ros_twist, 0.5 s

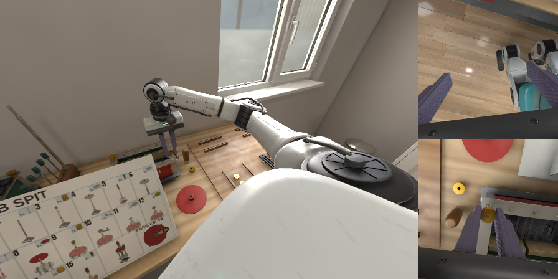R 517 -311 158, 0 0 -100, 42 91 0, 23. L 248 279 365, 0 0 -100, 0 -100 0, 128. Base. Head -52 38. Camera 123 -68 560, 49 -62 -61, -79 -61 0

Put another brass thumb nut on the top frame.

right_twist: {linear: {x: -0.004, y: 0.004, z: -0.023}, angular: {x: 0.00, y: 0.00, z: 0.02}}
right_gripper: {position: 0.000}
left_twist: {linear: {x: 0.000, y: 0.000, z: 0.000}, angular: {x: 0.00, y: 0.00, z: 0.00}}
left_gripper: {position: 0.128}
cmd_vel: {linear: {x: 0.000, y: 0.000}, angular: {z: 0.000}}
head: {pan: 0.00, tilt: 0.00}
